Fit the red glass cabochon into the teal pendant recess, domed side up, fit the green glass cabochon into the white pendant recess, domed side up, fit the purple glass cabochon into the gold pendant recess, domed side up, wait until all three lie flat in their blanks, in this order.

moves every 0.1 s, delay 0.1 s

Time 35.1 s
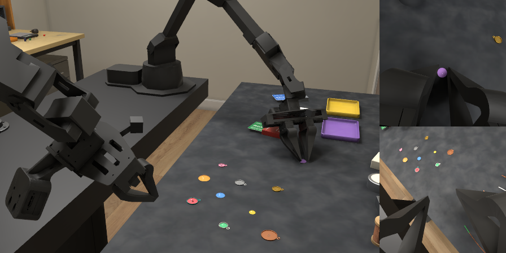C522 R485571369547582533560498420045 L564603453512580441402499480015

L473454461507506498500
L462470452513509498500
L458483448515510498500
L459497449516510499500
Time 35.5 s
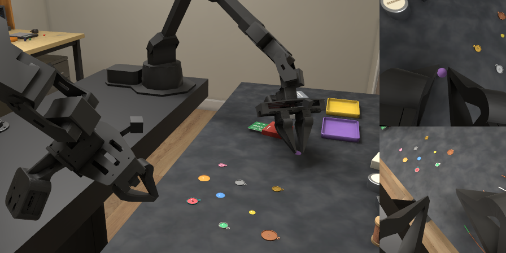C522 R485571369547582533560498420045 L556594443508586450401499483015

L467502454513508499500
L477502460508505499500
L488500469
L495498477500501498500
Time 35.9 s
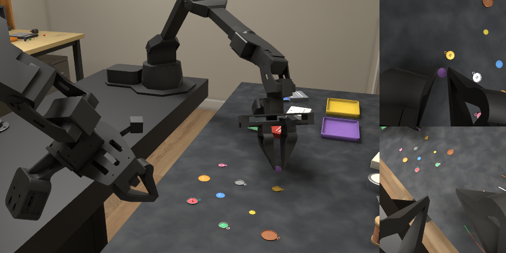C522 R485571369547582533560498420045 L544599430503593464400500492015

L500494485
hold
hold
L500487492
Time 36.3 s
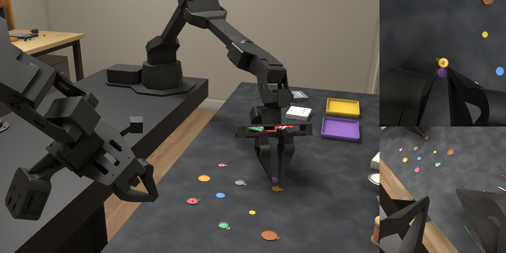C522 R485571369547582533560498420045 L544601427503594465400501492015

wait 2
L500489489
L501491487497500500500
L501492485
L501492485
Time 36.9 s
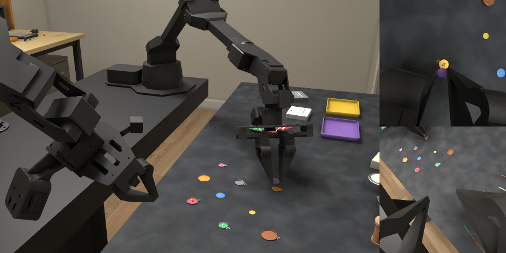C522 R485571369547582533560498420045 L544602426503594465400500492015

hold
L500489488
L499487490
hold
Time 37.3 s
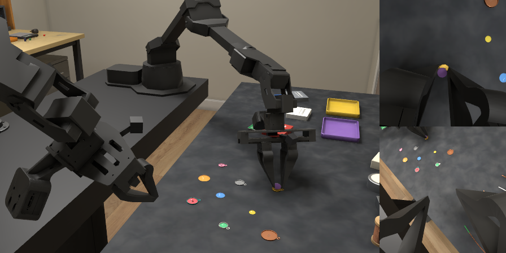C522 R485571369547582533560498420045 L545603424503594465400500492015

hold
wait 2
L499479491495500498500
L499474489
L499479489
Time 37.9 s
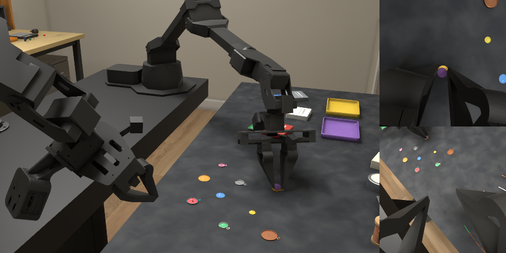C522 R485571369547582533560498420045 L544603424503594465400500492015

L499485489496500499500
L500486488
L500488489
hold
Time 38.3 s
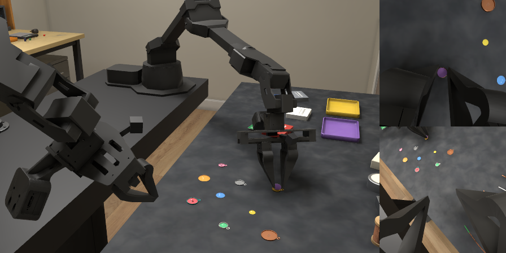C522 R485571369547582533560498420045 L544603423503593464400500492015

hold
hold
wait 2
L499484492498499499500
L499481493
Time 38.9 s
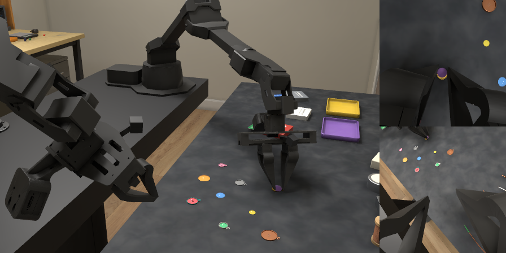C522 R485571369547582533560498420045 L544603422503593464400500492015

L502474498497499498500
L506468503495499498500
L507467505
L509466502
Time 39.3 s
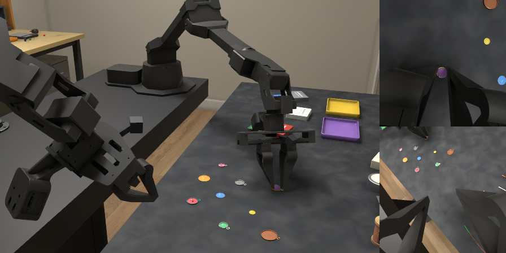C522 R485571369547582533560498420045 L544602424503594465400499491015

L506477497496500498500
L501488492
L497491490
L497492488
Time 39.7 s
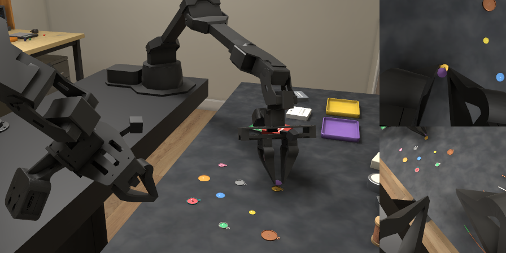C522 R485571369547582533560498420045 L545601425503594465400500490015

L497492487
L498489487
L499488489
L499487491498500499500
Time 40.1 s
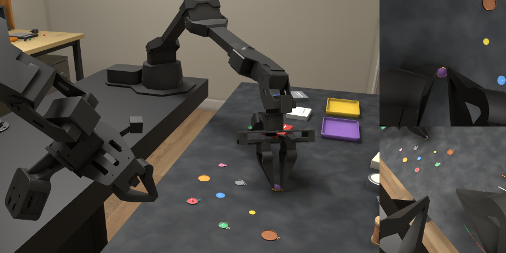C522 R485571369547582533560498420045 L544603423503593464400500491015

hold
hold
hold
hold
hold
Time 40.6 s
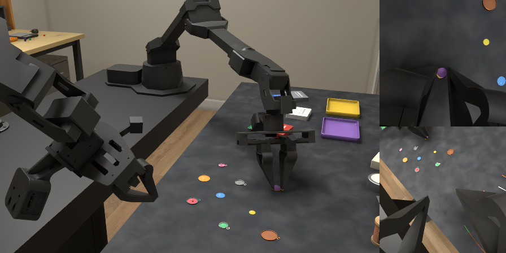C522 R485571369547582533560498420045 L544603423503594466400500491015

L502483495
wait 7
L502482495497500498510
hold
hold
L502482494
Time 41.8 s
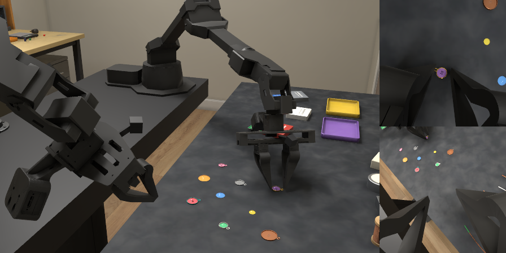C522 R485571369547582533560498420045 L544603423503594466400500491025

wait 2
L500469491494500498500
L499457490493500498520
L501444495492499498500
L502433504
L501430520492498498500
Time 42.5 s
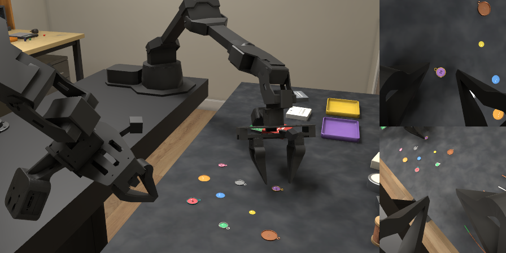C522 R485571369547582533560498420045 L543596423503593464400500491045

L500431536492498498500
L500438548490498498500
L499445555490498498500
L496454558489498498500
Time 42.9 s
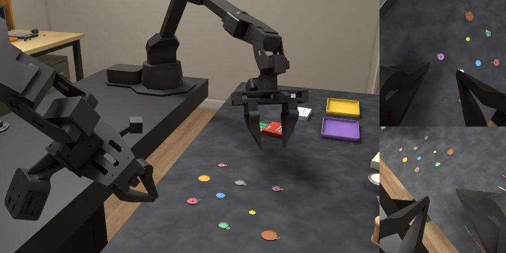C522 R485571369547582533560498420045 L542583437504591459401500490045

L493460560489498498500
L492465561489498498500
L491469563489498498500
L491474564490497498500
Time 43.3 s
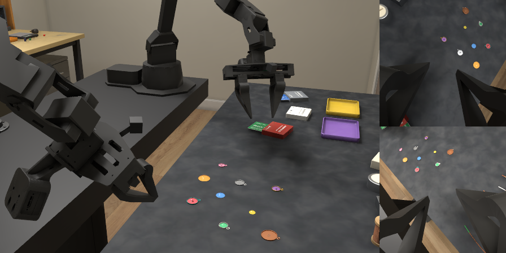C522 R485571369547582533560498420045 L538576457504587451401499490045

L490477564490497498500
L489479560491497498500
L488480555492498498500
L489482545493498499500
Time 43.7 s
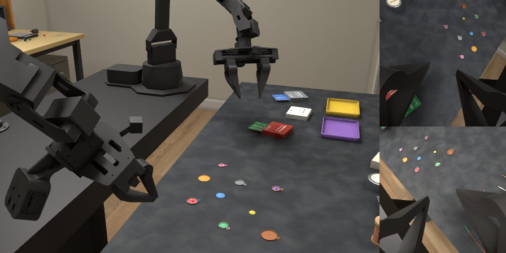C522 R485571369547582533560498420045 L534572476506584445401499488045

L490484536494498499500
L493487523
hold
hold
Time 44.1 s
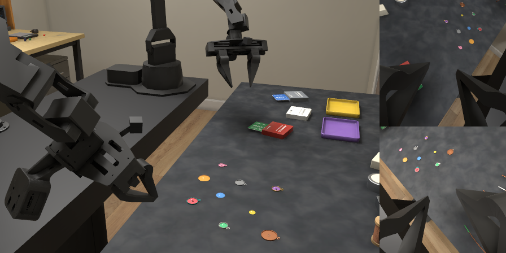C522 R485571369547582533560498420045 L531570486506582443401498487045

hold
hold
hold
hold
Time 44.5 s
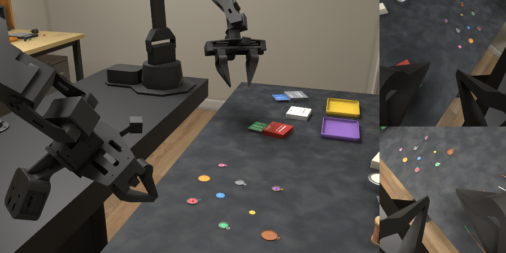C522 R485571369547582533560498420045 L531570486506582443401498487045

hold
hold
hold
hold
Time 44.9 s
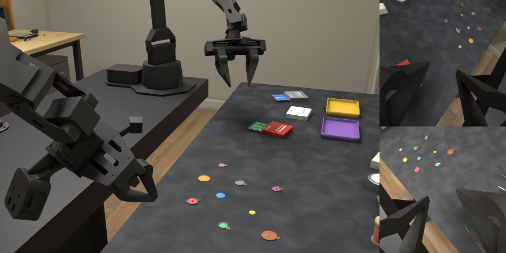C522 R485571369547582533560498420045 L531570486506582443401498487045

done
